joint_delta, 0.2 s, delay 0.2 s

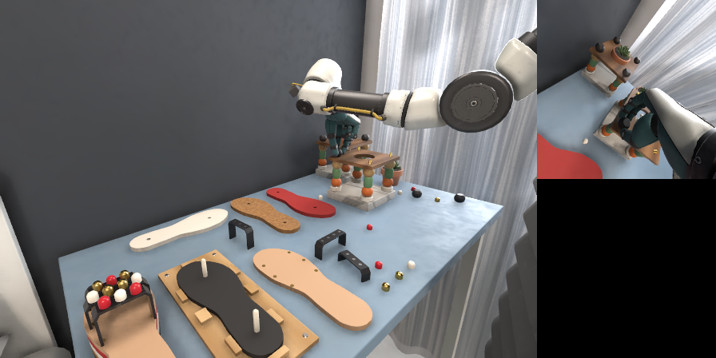R joints 36 1 61 -36 -100 93, 529 -351 146, 0 0 -100, -15 -99 0, 15, tips 9 31 123, 25 59 125, 6 63 126, -10 42 56, -22 42 51. Torso joints 439. Base. Camera 234 409 346, 55 -77 -33, -82 -57 -4

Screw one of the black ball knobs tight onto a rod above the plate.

R570502380527437672485t514529489i496486494m500483492r500502499l500500500 B500500500
